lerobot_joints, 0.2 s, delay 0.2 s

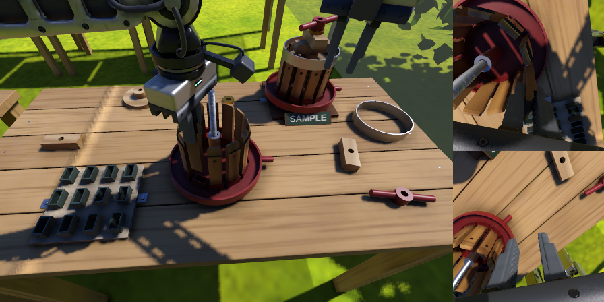R joints 116 44 -99 92 109 -99 77, 459 -220 288, -1 1 -100, -49 -87 0, 25. L joints 102 23 -93 103 -79 90 -40, 397 40 197, 0 0 -100, -87 50 0, 11. Torso joints 417. Base. Head -3 49. Camera 118 -5 466, 65 -4 -76, -6 -100 0
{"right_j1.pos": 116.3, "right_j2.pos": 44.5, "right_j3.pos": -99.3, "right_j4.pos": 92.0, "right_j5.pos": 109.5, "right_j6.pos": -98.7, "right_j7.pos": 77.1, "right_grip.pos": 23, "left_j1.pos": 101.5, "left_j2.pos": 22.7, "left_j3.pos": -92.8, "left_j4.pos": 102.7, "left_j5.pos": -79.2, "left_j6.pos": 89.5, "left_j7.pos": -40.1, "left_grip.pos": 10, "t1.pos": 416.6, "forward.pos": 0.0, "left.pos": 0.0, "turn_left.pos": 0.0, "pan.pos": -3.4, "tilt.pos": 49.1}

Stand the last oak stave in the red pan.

{"right_j1.pos": 116.3, "right_j2.pos": 44.5, "right_j3.pos": -99.4, "right_j4.pos": 92.0, "right_j5.pos": 109.5, "right_j6.pos": -98.7, "right_j7.pos": 77.1, "right_grip.pos": 23, "left_j1.pos": 96.9, "left_j2.pos": 22.9, "left_j3.pos": -96.0, "left_j4.pos": 103.8, "left_j5.pos": -84.5, "left_j6.pos": 85.3, "left_j7.pos": -39.4, "left_grip.pos": 0, "t1.pos": 416.6, "forward.pos": 0.2, "left.pos": 0.0, "turn_left.pos": 0.0, "pan.pos": -3.6, "tilt.pos": 49.1}
